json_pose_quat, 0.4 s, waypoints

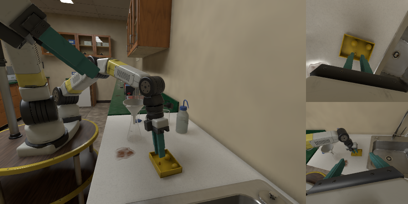R 361 -518 376, 70 29 -65, 39 -92 0, 92. L 580 -390 61, 12 -13 -98, 19 -97 15, 24. Camera 435 -860 385, 22 94 -24, 97 -22 3
{"right": {"position": [0.361, -0.518, 0.376], "rotation": [0.083, -0.891, -0.179, -0.408], "gripper": 0.092}, "left": {"position": [0.580, -0.390, 0.061], "rotation": [0.069, 0.991, 0.101, 0.053], "gripper": 0.024}}

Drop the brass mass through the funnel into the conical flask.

{"left": {"position": [0.580, -0.391, 0.018]}}
